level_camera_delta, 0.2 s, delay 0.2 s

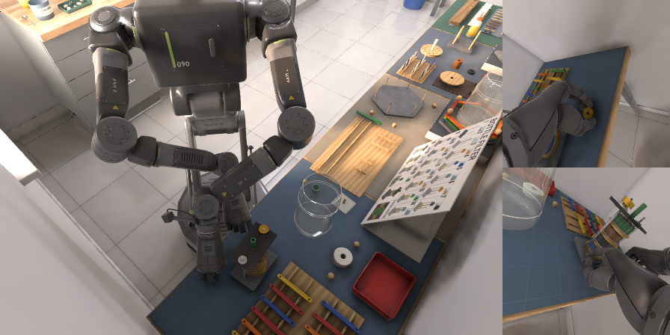R -36 883 432, 7 98 -19, 29 -20 -93, 0, tips 32 78 95, 29 110 121, 6 40 64, -10 37 59, -22 37 54. L -136 875 304, 0 100 0, -8 0 100, 21, tips 16 -28 125, 24 -63 125, 6 -65 126, -10 -42 57, -21 -41 52. Base. Camera 893, -1 79 61, 100 2 0

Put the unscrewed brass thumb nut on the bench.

R498506502503500502500t500500500i499489503m500500501r500500500l500500501 L501478500500500500508t500505500i500494500m500495500r500500501l500501501 B500500500
